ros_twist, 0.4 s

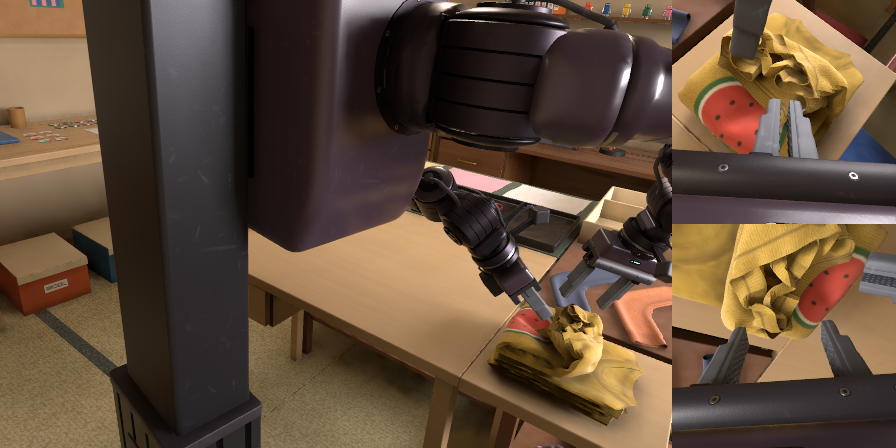R 517 -223 919, -3 38 -92, -72 63 28, 65. L 428 -189 908, 50 -49 -72, -70 -72 0, 6. Base. Camera -309 -436 1332, 65 65 -39, 73 -68 6

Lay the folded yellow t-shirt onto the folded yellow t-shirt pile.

right_twist: {linear: {x: -0.019, y: 0.013, z: 0.012}, angular: {x: -0.08, y: -0.13, z: 0.51}}
right_gripper: {position: 0.065}
left_twist: {linear: {x: 0.004, y: 0.037, z: 0.005}, angular: {x: -0.01, y: -0.02, z: -0.34}}
left_gripper: {position: 0.008}
cmd_vel: {linear: {x: 0.000, y: 0.000}, angular: {z: 0.000}}
